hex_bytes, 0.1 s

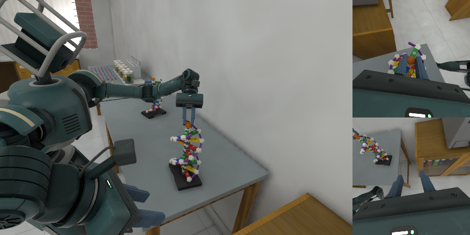R -36 296 222, 58 70 43, 59 0 -81, 44. L 64 364 660, -4 68 -73, -100 1 6, 21. Base. Camera 1429, 2 46 89, 100 -4 0

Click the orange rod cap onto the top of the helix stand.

80080080080080080099B800800800800800800E66800800800
